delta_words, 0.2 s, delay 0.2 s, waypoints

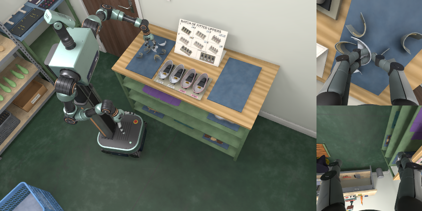R -424 1525 746, 36 93 -7, 43 -10 90, 126, tips 0 -75 146, 12 74 147, -12 74 147. L -283 1630 1524, 11 98 -14, -99 12 10, 2, tips 0 10 145, 12 -9 146, -12 -9 146. Base. Camera 1726, -12 86 49, 99 14 0

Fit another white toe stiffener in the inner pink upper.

R right 0 tipaway 0 L right 17 up 13 near 112 tipnear 1 ccw 19 tipleft 6 close 2t500488495i500508496m500509496 B500501500
